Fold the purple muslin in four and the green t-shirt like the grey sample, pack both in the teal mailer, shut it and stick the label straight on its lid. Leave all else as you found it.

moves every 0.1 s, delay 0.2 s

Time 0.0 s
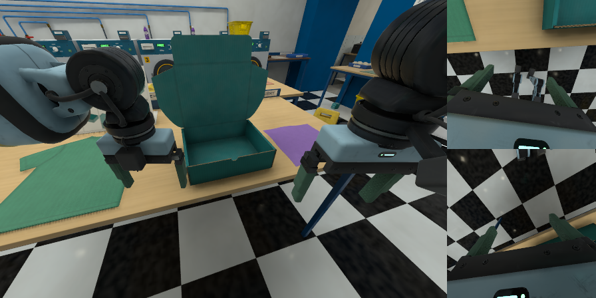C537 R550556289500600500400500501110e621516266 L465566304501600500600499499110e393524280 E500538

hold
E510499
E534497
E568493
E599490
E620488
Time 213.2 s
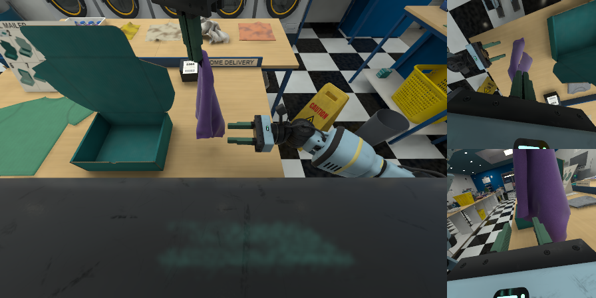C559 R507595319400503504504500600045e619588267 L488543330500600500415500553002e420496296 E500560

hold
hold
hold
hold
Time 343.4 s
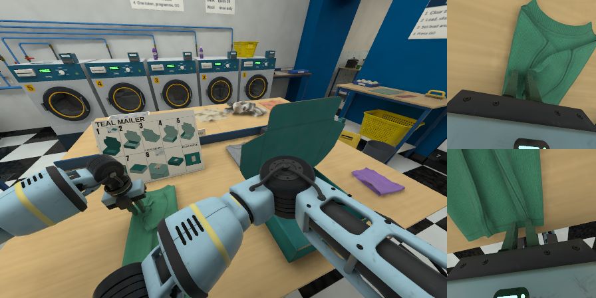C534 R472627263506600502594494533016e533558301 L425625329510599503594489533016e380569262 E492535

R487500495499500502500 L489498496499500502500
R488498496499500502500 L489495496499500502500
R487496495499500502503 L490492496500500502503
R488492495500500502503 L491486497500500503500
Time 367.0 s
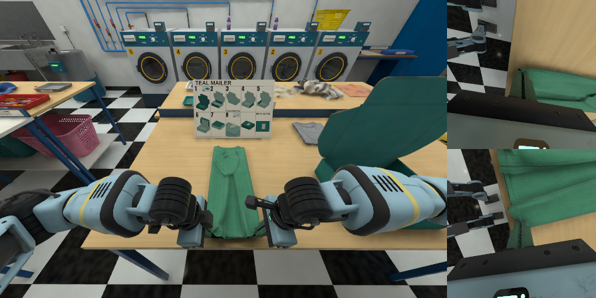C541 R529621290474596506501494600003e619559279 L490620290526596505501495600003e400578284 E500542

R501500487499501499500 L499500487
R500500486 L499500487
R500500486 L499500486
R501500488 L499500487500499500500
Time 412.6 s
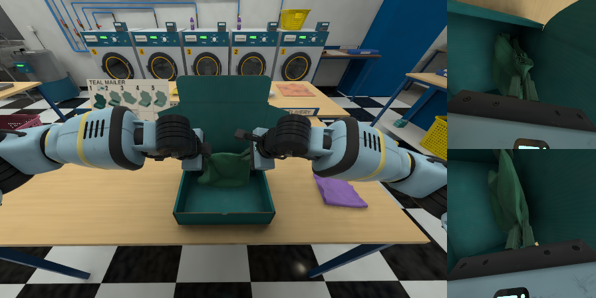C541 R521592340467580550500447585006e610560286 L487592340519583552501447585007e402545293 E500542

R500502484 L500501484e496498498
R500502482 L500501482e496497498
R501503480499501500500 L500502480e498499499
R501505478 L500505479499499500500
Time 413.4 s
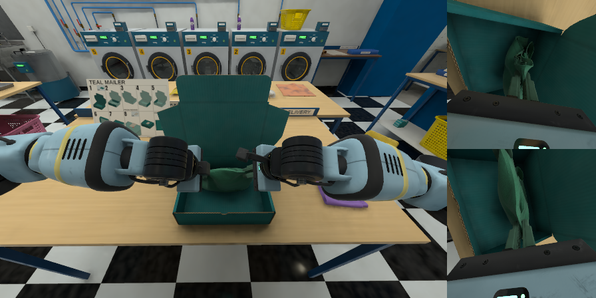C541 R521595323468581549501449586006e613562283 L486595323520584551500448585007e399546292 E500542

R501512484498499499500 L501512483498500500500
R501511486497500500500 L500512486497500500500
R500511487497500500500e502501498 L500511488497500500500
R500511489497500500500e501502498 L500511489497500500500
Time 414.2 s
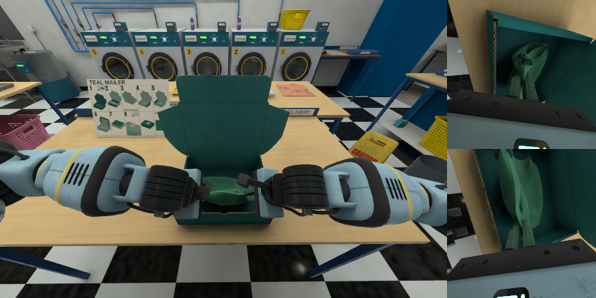C541 R521605312468585543501455589006e615567280 L487605312519588544500455589007e400552292 E500542

R500507496 L500508496
R500506497499500500500 L500506497499500500500
R500504498499500500500 L500503498
L500501499
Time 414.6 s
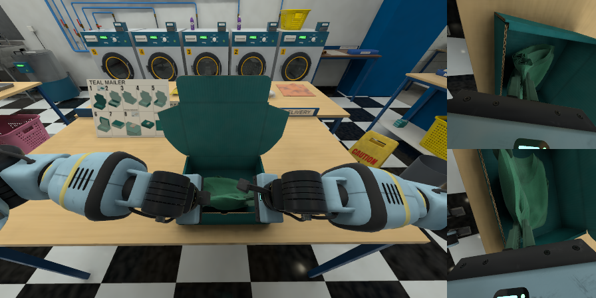C541 R521608310468585541501457590006e615568280 L487608310519589542500457590007e400553292 E500542

hold
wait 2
R500500502 L500500503499500499500
R500500504500500499500 L500501505
R500501506499500499500 L500502507e498497500
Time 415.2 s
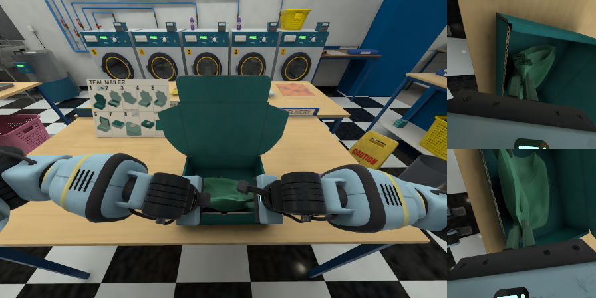C541 R521608310468586540501458591006e615569279 L487608310519589542501457590007e400554292 E500542

R500502508499500499500 L500502508500500499500
R500503510499501499500 L500502510499501498500
R500504510499501498500 L500504511498501498500
R500506510496500498500 L500506510496500498500
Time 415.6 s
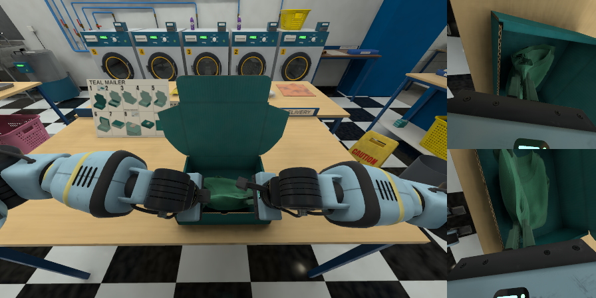C541 R522609313469587539500459591006e614568280 L487609313521589541500458591007e399554291 E500542

R500507508493500499500 L500508509493500499500
R500507507492500500500 L500509507491500499500
R500508506491500500500 L501509506491500500500
R500509505492500500500 L500508504492500500500
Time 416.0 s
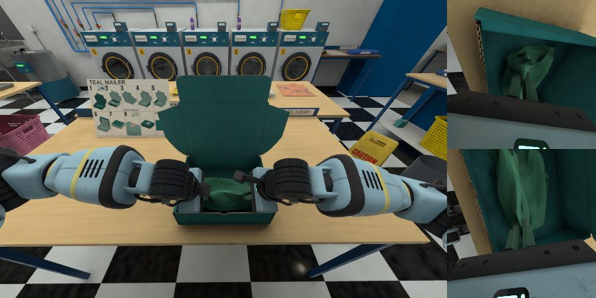C541 R522612316471590533500466594006e612568282 L487612317523592533500466594007e399555291 E500542

R500508504494500500500 L500507503494500500500
R500507502495500500500 L500507502495500500500
R500506501496500500500 L500505502496500500500
R500504501497500500500 L500503501497500500500
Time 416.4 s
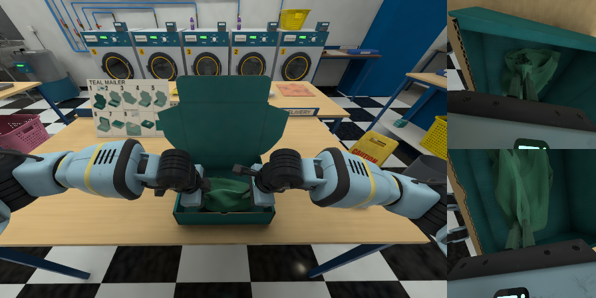C541 R522615318471593524501475597006e610569283 L487615319523594524500475597007e400556291 E500542

L500501500
hold
hold
hold
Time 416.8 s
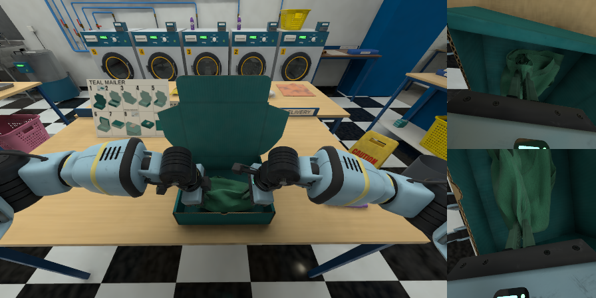C541 R522617319471594520500479598006e610569283 L487617319523595520500480598007e400556291 E500542

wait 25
R500497500 L500498500
R500495500501500500500 L500495500501500500500
R500493500502500500500 L500493501502500500500
R500493501502500500500 L500493501502499500500
R500492501502500500500 L500492501502499500500
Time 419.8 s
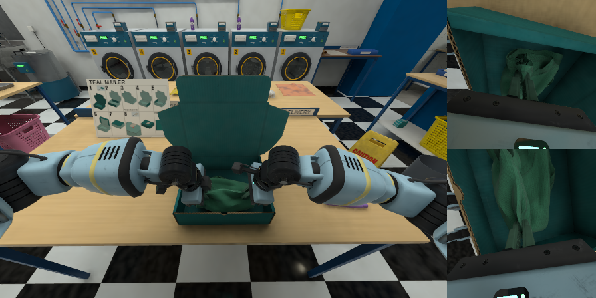C541 R522615319471593520500479598006e610569283 L487616319523595520501479598007e400556291 E500542

R500491501502500500500 L500491501502500500500
R500490502502500500500 L500490501502500500500
R500489502503500500500e501492502 L499489501502500500500
R500488501503500500500 L499488502503500500500
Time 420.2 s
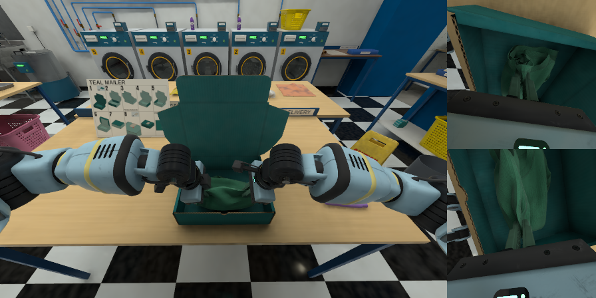C541 R522612319471593524500475597006e610567283 L487612320523594524500475597007e400554291 E500542

R500486502503500500500 L500487502503500500500e500488501
R500485503503500500500 L501485502503500500500e500488501
R500484503503500500500 L500484503503500500500
R500482504504500500500 L500482505504500500500
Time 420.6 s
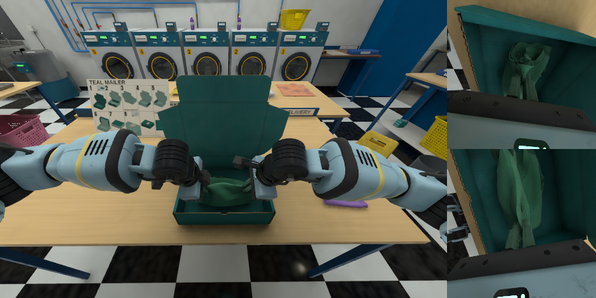C541 R522607320471592528501471596006e611564284 L487607320523593528500471596007e399551291 E500542

R500480506504500500500 L500479507504500500500
R500478509504500500500 L500478509504500500500
R500478511504500500500 L500478511504500500500
R500480512504500500500 L500479513504499500500
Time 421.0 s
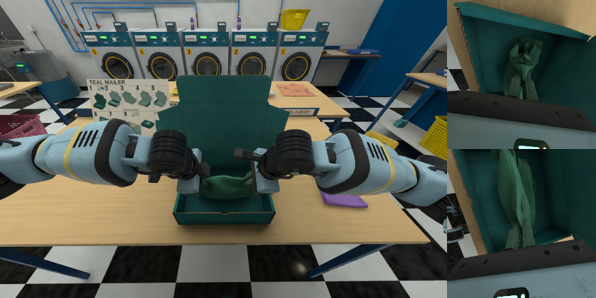C541 R522598322471590533501465594006e611560285 L487598323523591533501466594007e399546292 E500542

R499482513504500500500 L500482513504499500500
R499486514504500500500 L500486514504500500500
R500489516504500500500 L500489515504500500500
R500491517504500500500 L500492516504500500500
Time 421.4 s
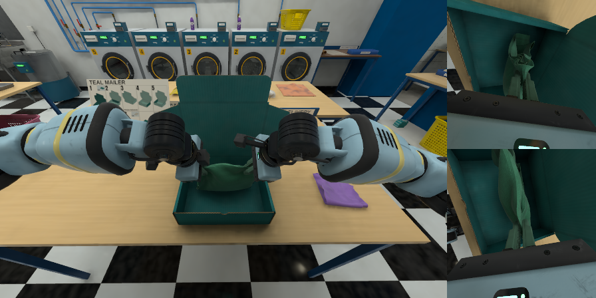C541 R521589328471588539501460592006e609556287 L487589328523589539500460592007e400542292 E500542

R500493517504500500500 L500493517504500500500
R500495515504500500500 L500495516504500500500
R500497514503500500500 L500497514504500500500
R500500512503500500500 L500500512
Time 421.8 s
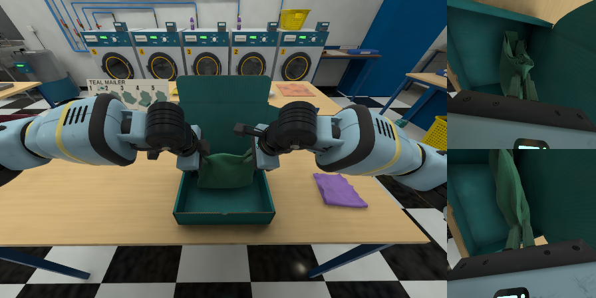C541 R522586334471586543501455590006e608555287 L487586334523587543500456590007e400541292 E500542

R500502511 L500502511502500500500
R500504509 L500504509502500500500
R500504508501500500500 L500504507e500499500
R500505506502500500500 L500505506501500500500
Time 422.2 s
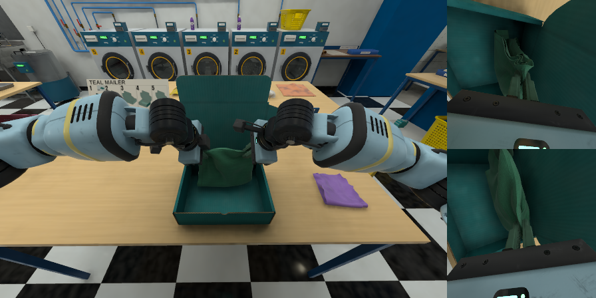C541 R522586339471584546500452588006e607555288 L487586340523586547500452588007e401542293 E500542

R500505505 L500504506
R500505505501500500500 L500506506501500500500
R500504505 L500505505
R500503503 L500503502501500499500
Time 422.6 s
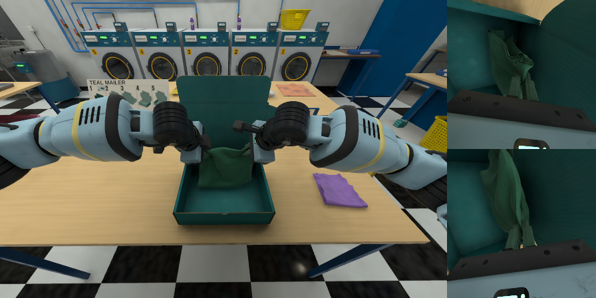C541 R522588342471583547500451587006e607557288 L487588343523585548501451587007e402542293 E500542

R500501501
hold
hold
hold
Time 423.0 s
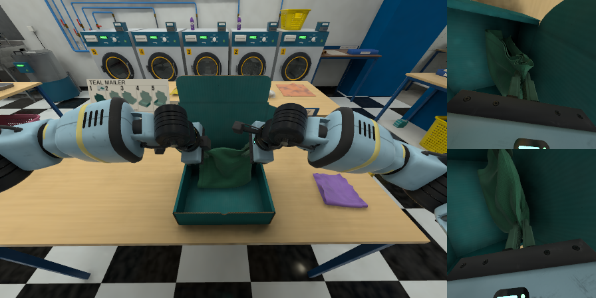C541 R522589344471583548500450587006e607557288 L487589344523584549500450587007e402543293 E500542

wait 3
R500495500502500500500 L500495501502500501500
R500490501505500500500 L500490502504500501500
R500486502507500500500 L500486502507500500500
R501486502508500500500 L500486502508499500500
R500488503510500500500e505496498 L500489503510500500500
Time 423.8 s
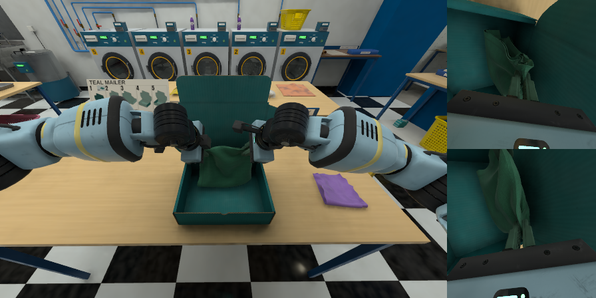C541 R522587344471581551500447585006e607557288 L487587344523583551501447585007e402542293 E500542

R500493504511500501500e505499497 L501493505511500500500
R499496505512500501500 L500496506512500500500
R500498506511500500500 L500497507511500500500
R500500506509500500500 L500499506509500500500
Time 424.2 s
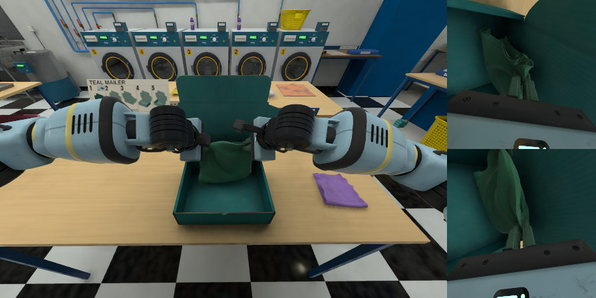C541 R522582345471573562501436577006e609556287 L487582346522575562501436577007e401541292 E500542

R500499505506500500500 L500500505507500500500
R500499503503500500500
hold
hold
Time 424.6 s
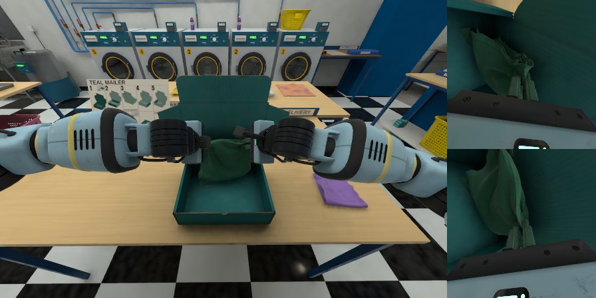C541 R522582348471564571501426568006e610558286 L487582348522566572501426568007e400543292 E500542

hold
hold
hold
hold
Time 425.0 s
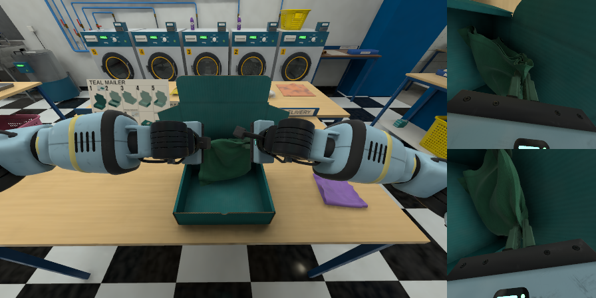C541 R522582348471564571501426567006e610558286 L487582348522565572501426567007e400544292 E500542

hold
hold
hold
hold
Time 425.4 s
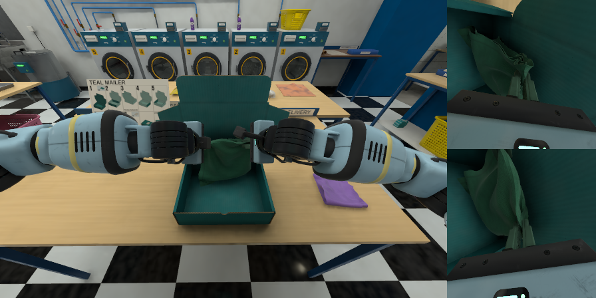C541 R522582348471564571501426567006e610558286 L487582348522565572501426567007e400543292 E500542

R500495499499500500500 L500495499499500500500
R500490497498500500500 L500490497498500500500
R500487496497500500500 L500486496497500500500
R500486495496500499500 L500485495496500500500
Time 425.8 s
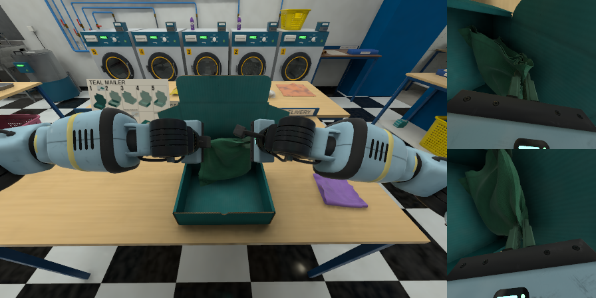C541 R522580348471565571501426568006e610557286 L487580348522566571501427568007e400543292 E500542

R500483494495500499500 L500481494495500500500e500484499
R500480492494500500500 L499480492494500500500
R499477489493500500500 L499477489493500500500
R499476488493500500500 L499475488493500499500
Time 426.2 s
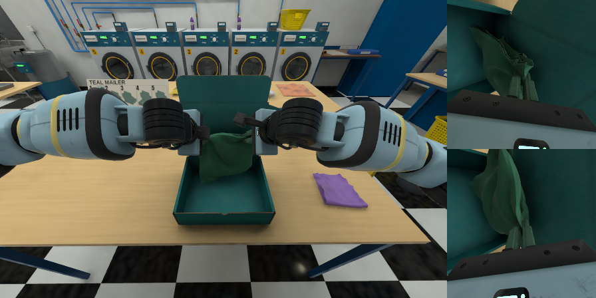C541 R522573345471569566500431573006e609553287 L487573346522571567501431573007e400538292 E500542

R499476487492500500500 L499476487492500499500
R499477485491500499500 L498477486492500500500
R498478484492500499500 L499477484492500500500
R498480484492500500500e495482502 L498479483492500500500
